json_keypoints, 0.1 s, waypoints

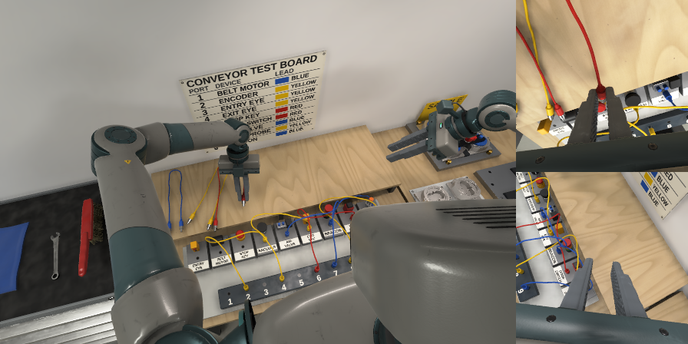R 474 -335 1187, 32 48 -82, 84 -54 1, 30. L 547 122 1003, -33 8 -94, -25 -97 0, 14. Base. Camera 78 122 1861, 54 -7 -84, -23 -97 -6
{"right": {"points": [436.2, -393.3, 1284.9, 453.5, -321.8, 1186.9, 495.2, -348.6, 1187.3]}, "left": {"points": [586.7, 112.9, 1115.8, 543.0, 106.2, 1003.0, 551.3, 138.7, 1002.9]}, "base": [0.0, 0.0, 0.000]}

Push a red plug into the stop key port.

{"right": {"points": [435.8, -393.7, 1284.2, 453.9, -322.0, 1186.4, 495.3, -349.2, 1186.8]}, "left": {"points": [586.9, 113.6, 1115.5, 545.0, 113.5, 1002.7, 549.9, 132.9, 1002.6]}}
